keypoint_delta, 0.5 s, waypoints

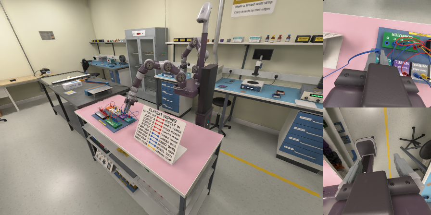R 272 462 1787, 0 100 0, 64 0 76, 94. L -357 622 1102, -35 79 -51, -74 10 67, 14. Base. Camera 773, -2 47 88, 100 3 0

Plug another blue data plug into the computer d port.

R500500500500500500500500500 L431537471504507513484513530
